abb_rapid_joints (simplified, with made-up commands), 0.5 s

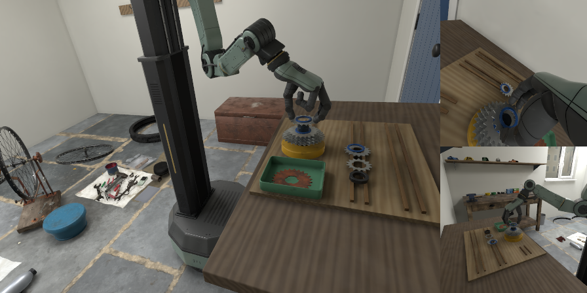R joints 43 11 106 22 -86 -33, 523 -292 978, 1 1 -100, 99 -11 1, 53, tips 19 18 149, 31 90 150, 8 91 150, -14 51 68. Torso joints 766. Base. Camera 598 -1046 1298, -38 79 -48, 92 37 -12
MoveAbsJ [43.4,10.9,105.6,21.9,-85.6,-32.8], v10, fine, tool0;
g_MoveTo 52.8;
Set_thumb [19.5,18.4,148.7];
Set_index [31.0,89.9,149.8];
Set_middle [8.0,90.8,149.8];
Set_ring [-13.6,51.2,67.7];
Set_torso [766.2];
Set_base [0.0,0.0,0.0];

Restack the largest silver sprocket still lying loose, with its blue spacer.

MoveAbsJ [43.5,10.9,105.0,21.9,-85.6,-33.3], v10, fine, tool0;
g_MoveTo 37.9;
Set_thumb [20.5,38.1,145.5];
Set_index [29.9,80.3,148.0];
Set_middle [7.9,82.2,147.2];
Set_ring [-13.6,51.1,67.6];
